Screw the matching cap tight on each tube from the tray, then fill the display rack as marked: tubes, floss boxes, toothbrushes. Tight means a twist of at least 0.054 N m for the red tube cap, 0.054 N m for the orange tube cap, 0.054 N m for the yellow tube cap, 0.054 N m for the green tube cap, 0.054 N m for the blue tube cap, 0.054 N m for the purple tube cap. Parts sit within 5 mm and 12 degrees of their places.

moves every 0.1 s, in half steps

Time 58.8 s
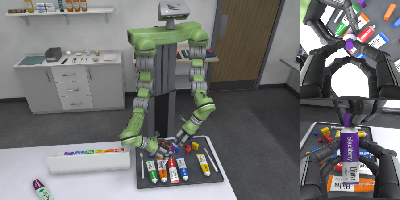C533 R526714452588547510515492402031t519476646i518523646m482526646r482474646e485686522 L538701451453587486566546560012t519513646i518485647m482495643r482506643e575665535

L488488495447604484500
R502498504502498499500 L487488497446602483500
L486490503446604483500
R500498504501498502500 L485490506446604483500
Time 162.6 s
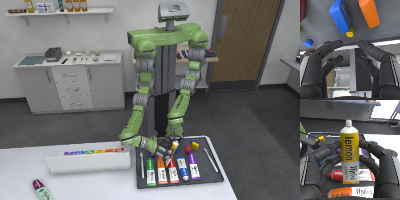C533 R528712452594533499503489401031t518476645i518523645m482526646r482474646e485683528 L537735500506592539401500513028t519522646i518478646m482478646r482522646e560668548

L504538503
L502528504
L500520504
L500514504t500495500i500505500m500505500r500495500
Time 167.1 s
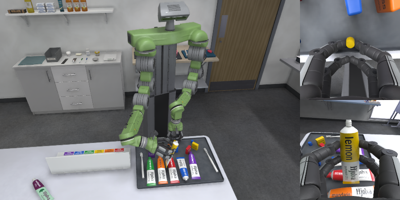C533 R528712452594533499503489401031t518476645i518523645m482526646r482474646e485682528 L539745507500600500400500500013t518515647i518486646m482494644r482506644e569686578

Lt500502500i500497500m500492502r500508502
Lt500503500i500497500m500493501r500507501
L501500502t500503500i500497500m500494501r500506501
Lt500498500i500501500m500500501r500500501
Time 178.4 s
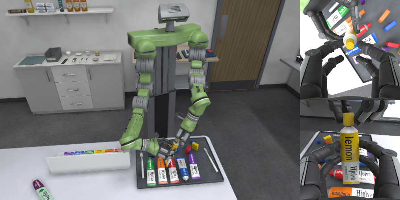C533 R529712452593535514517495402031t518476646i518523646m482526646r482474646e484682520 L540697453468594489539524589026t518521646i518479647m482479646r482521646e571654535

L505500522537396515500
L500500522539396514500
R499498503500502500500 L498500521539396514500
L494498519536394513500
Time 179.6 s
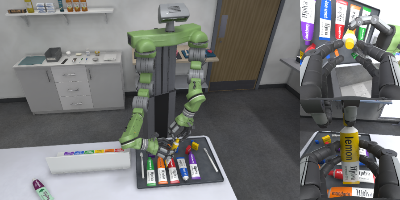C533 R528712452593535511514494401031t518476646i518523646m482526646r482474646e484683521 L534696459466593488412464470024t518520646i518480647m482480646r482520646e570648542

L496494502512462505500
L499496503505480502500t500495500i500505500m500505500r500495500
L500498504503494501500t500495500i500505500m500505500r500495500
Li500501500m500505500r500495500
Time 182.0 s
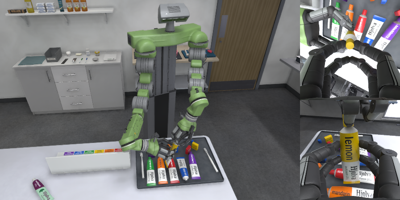C533 R528712452592535516519495402031t518476646i518523646m482526646r482475646e484681518 L536696450468594488592534521012t519513646i518486646m482495643r482505643e570658532

R502498504500498500500 L486490503460610484500
L484492508461610486500
R502498504501498502500 L486494512461610486500
L487494514461610486500
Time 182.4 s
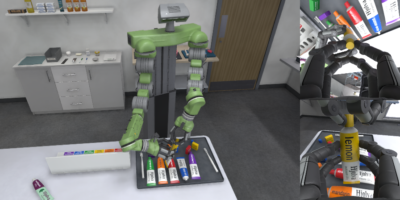C533 R529712452592536518521496402031t518476646i518523646m482526646r482475646e484681518 L533695451468594487577518439012t519513646i518486646m482495643r482505643e567661531

R501498502502498499500 L489494517461610486500
L492496520461610486500
R501498502501498502500 L497498520461610486500
L499500521461610486500
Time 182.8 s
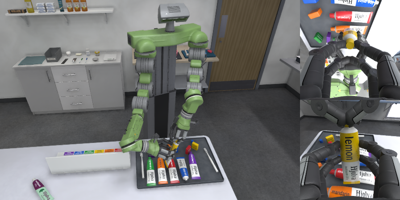C533 R529712452591535519522497402031t518476646i518523646m482526646r482475645e484680516 L531695454467593487508489401012t519513646i518486646m482495643r482505643e567665533

L502500521464602487500
R500498504500498500500 L506500520469590487500
L506500515472576490500
L506500512478566491500
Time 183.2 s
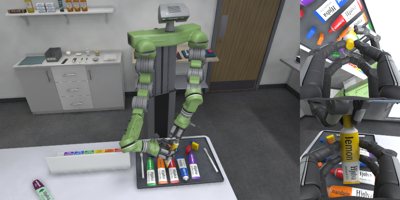C533 R528712452591535520523497403031t518476646i518523646m482526646r482475645e484679516 L532696457467593487447470421012t519513646i518486646m482495643r482505643e567670534

L505500511481554494500t499485494i500522490m500512494r500487494
L506500508484546495500t499491497i501514495m500505498r500495498
R502498504 L506500508487540496500t499492497i501512496m500503499r500497499
R502498504501498502500 L506498508488534495500t499490496i501515495m500505498r500494498
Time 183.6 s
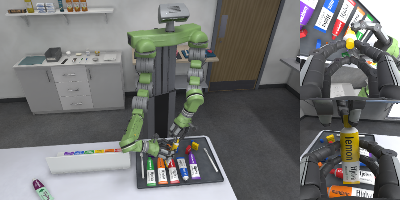C533 R528712452591535520523497403031t518476646i518523646m482526646r482475646e484679516 L533696458466593488423465446013t519514646i518485647m482494643r482506644e568671535

L505500509489528497500t499488495i501518493m500508496r500491496
R502498504500498500500 L504500507492524497500t499486494i501520491m500511495r500489494
L503498505495514498500t499484493i501522489m500513493r500487493
Lt498483492i501525488m500516492r500485492
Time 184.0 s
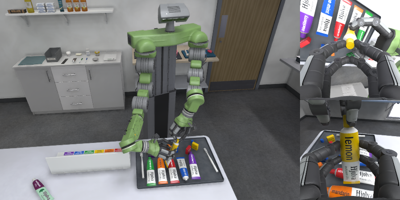C533 R528712452591535521523497403031t518476646i518523646m482526646r482475646e484679515 L533697459466593488416464459012t520514646i518486646m482494643r482505643e568672535

L500498504t498482491i501526487m500517491r500484491
Li501526487
Lt499486494i501520491m500512494r500488494
Lt500496498i500507497m500504498r500496498
L502496504t500501500i500499500m500499500r500501500
Lt500502500i500499500m500499500r500501500
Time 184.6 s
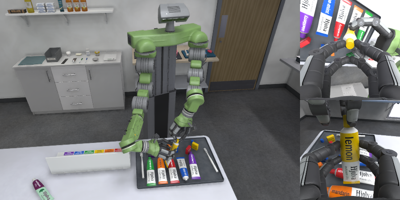C533 R528712452591535521523497403031t518476646i518523646m482526646r482475645e484679515 L533696459466593488416464459014t520514646i518484647m482494643r482506644e568672535

Lt499502500i500499500m500498500r500502500
Lt500502500i500498500m500498500r500502500
Lt500505500i500495500m500493501r500508501
L503496505t499504500i500495499m500490502r500510502
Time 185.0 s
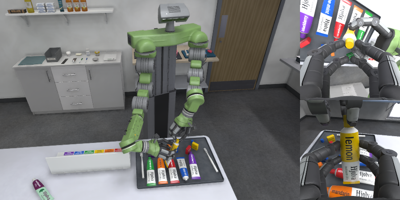C533 R529712452591535521524497403031t518476646i518524646m482526646r482475645e484679515 L533696458466593487416464459020t520517646i518481647m482491644r482509644e568672535

L508478507503494501500t499503500i500497499m500490502r500510502
L519456511505486502500i500499500m500493502r500507502
L536464517513460504500t499501500m500495501
L556492525525430510500t499502500i500499500m500496501r500504501
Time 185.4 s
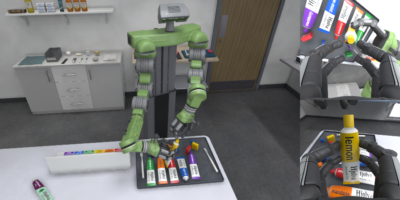C533 R528712452591535521524497403031t518476646i518524646m482526646r482475645e484679515 L537690460466593487424465446026t519520646i518478646m482481646r482519646e570670535

Ri500487496m500482495r500518495 L569520530533408512500
L573534532539396511500t500501500
L570540531543392509500
L564536528544392507500
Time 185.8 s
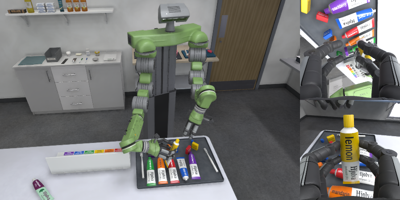C533 R529712452591536521524497403031t518476646i518523646m482526646r482474646e484679515 L552697466468594488485483403028t518522646i518478646m482478646r482522647e577674542

L560532525544394502500
L558528526543392500500
L558526526542392499500
R502498504498500501500 L558524526541392497500
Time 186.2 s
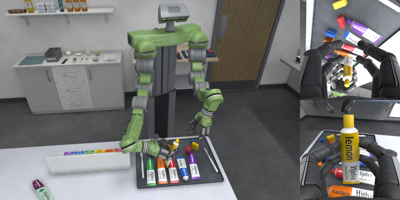C533 R528712452591535521524497403031t518476646i518523646m482526646r482474646e484679515 L565704471473596495560513421028t518522646i518478646m482478646r482522647e582671547

R524504508487494509500 L558522524538392494500
R553512516472488516500 L555522524538392492500
R574518521457478526500 L555520524537392490500
R581520521449470535500 L556520525534392487500
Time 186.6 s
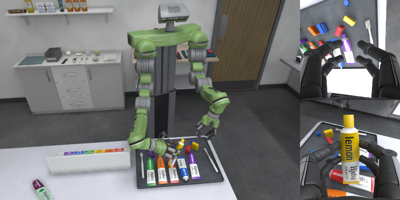C533 R538715454584550522534483407031t518476646i518523646m482526646r482474646e490682518 L577709476479598504598521494028t518522646i518478646m482478646r482522647e586665549

R583516521446464539500 L556518525532390484500
R578518521448458538500 L555518524531390482500
R573520519453454540500 L555516524530390480500
R569522516456452541500 L555518524529392478500
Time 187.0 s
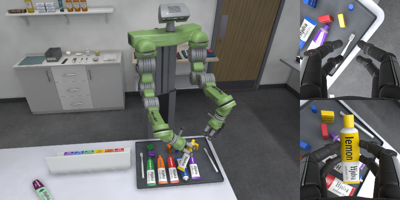C533 R554721458559579519566466433031t518476646i518523646m482526646r482474646e502685521 L589713481485598513571501570028t518522646i518478646m482478646r482522647e589658549

R569524516460448541500 L557516523526392476500
R571528515465444541500 L558518524526392471500
R573536514470442542500 L561516527525392469500
R574544516475442542500 L561516527523392466500
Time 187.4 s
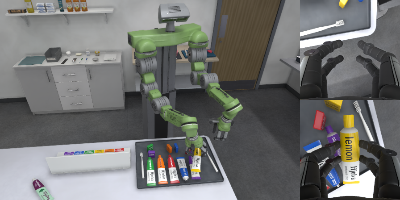C533 R568728460525596513595479475031t518476646i518523646m482526646r482474646e517684519 L601717485491597523497477597028t518522646i518478646m482478646r482522647e593658548

R564548515483450536500 L564516528519392463500
R550552510490462528500 L567514529518392461500
R526548507493478517500 L572514531517394460500
R507542505t500507498i500489496m500485496r500516495 L575516533517396455500
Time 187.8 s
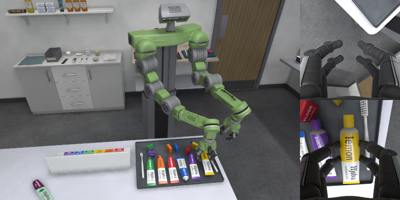C533 R578739462500600508600500506031t518476646i518523646m482526646r482474646e531683518 L617721491496595532423477560028t518522646i518478646m482478646r482522647e599659547

R496530502t500503500i500495499m500494499r500507499 L575514533514406457500
R495520503t500499500i500501500m500501500r500499500 L573510532510418459500
R496510502t500499500i500501500m500501500r500499500 L549504525506448472500
R497504504500500500500t500498500i500502500m500502500r500499500 L518502513501480488500
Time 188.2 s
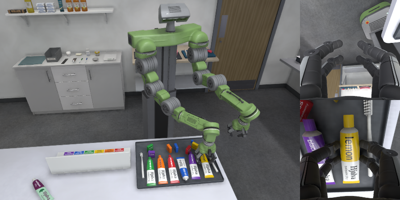C533 R578744462500600507600500506034t518475646i518525646m482528647r482472646e530685519 L632723497501592539400499506028t518522646i518478646m482478646r482522647e604660546

Rt500498500i500502500m500502500r500498500 Le503528496
Rt500497500i500503500m500503500r500497500 Le501524493
Ri500502500m500502500 Le504524494
Rt500498500i500503500m500501500r500499500 Le504520494
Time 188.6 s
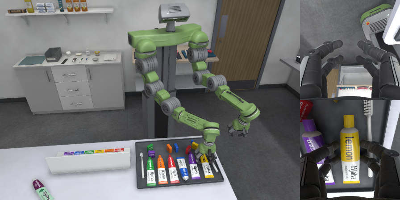C533 R578744462500600507600500506040t518472646i518528646m482530647r482470646e530685519 L632723498501592539400500504028t518522646i518478646m482478646r482522647e604661546

Rt500498500i500503500 L498498501
Le503518492
R498498501r500499500 Le503518492
R496500500 Le504514494
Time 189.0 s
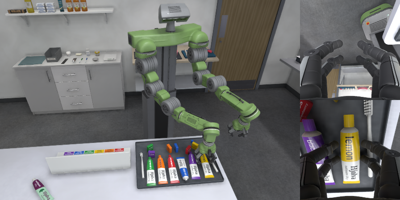C533 R578744462500600507600500506044t518470646i518530646m482531647r482470646e530685518 L632723497501592539400500505028t518522646i518478646m482478646r482522647e604662546

hold
hold
hold
R499474503 Le502510495
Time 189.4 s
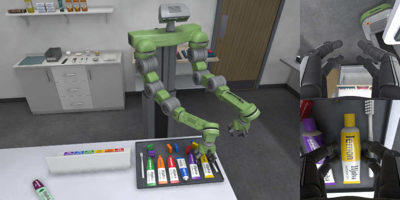C533 R578745462500600507600500506045t518470646i518530646m482531647r482469646e530686518 L632723497501592539400500504028t518522646i518478646m482478646r482522647e604662546

R496452500500506500500e502486495
R483456493498538501500e495490494
R468474485497572504500
R460482478496596505500
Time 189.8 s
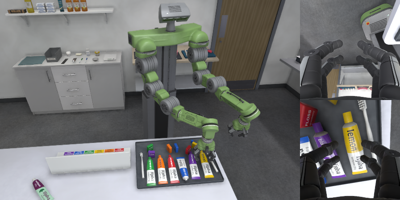C533 R575737460501600506598501479045t518470646i518531646m482531647r482469646e528683518 L632723497501592538400500505028t518522646i518478646m482478646r482522647e604663546

R457490477496608505500
R461490477496612505500
R463492481495612503500
R466494482495612503500e486498498
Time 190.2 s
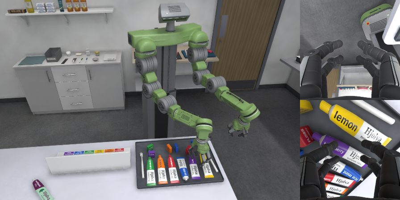C533 R566735454501600502552501414045t518470646i518531646m482531647r482469646e524681518 L632723497502592539400500505028t518522646i518478646m482478646r482522647e604663546

R466496482494612501500
R465494480495612498500
R465496480495612498500
R465496480494612496500
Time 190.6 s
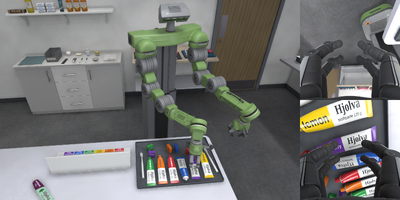C533 R559734450501600498471498404045t518470646i518531646m482531647r482469646e520680518 L632723497502592538400500504028t518522646i518478646m482478646r482522647e604663546

R465496480495612496500
R461496477495612494500
R460498475495610494500e485496492
R458496475496596493500
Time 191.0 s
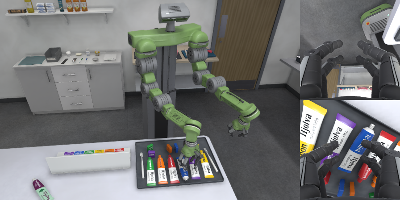C533 R551734444501600493410498457045t518470646i518531646m482531647r482469646e516678518 L632723497502592538400500505028t518522646i518478646m482478646r482522647e604663546

R457492473499576494500
R471494483498544496500
hold
hold
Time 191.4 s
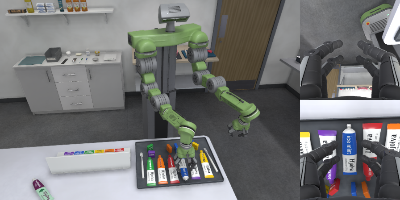C533 R545734440501600492400501492045t518470646i518531646m482531647r482469646e514677517 L632723497502592539400500505028t518522646i518478646m482478646r482522647e604663546

hold
hold
R501522502501502502500
R504542503
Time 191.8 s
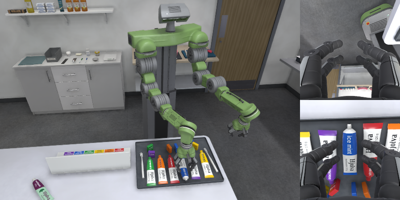C533 R546735440501600492400500492045t518470646i518531646m482531647r482469646e514677516 L632723498502592538400500505028t518522646i518478646m482478646r482522647e604663546

R504544503
R501534502
R499522503
R499514503t500502500i500498500m500497500r500502500
